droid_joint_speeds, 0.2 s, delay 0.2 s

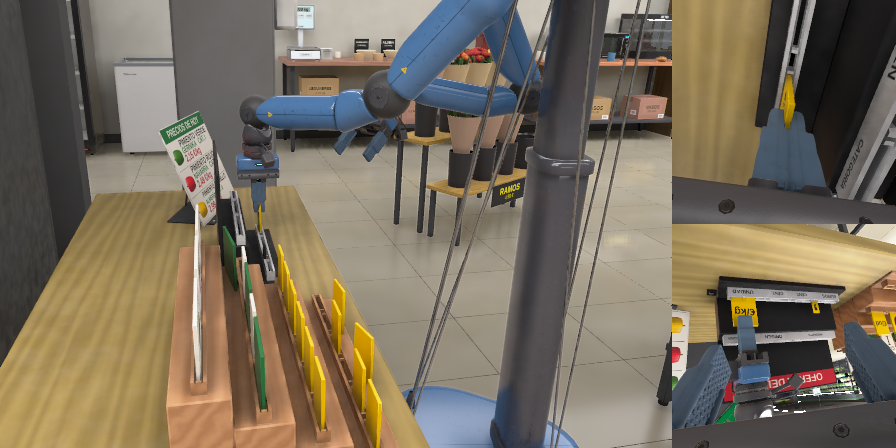R joints 1 -35 135 35 -65 -47, 344 -105 1058, 56 51 -65, -66 75 2, 94. L joints -26 34 51 0 -86 -52, 569 -25 939, 0 0 -100, 98 20 0, 3. Torso joints 840. Base. Camera 401 1322 1383, -1 -94 -34, -100 1 2

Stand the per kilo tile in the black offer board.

[0.01, 0.00, 0.00, 0.00, 0.00, 0.00, 0.00, 0.00, 0.00, 0.00, 0.00, 0.00, 0.00, 0.81, 0.000, 0.000, 0.000, 0.00]
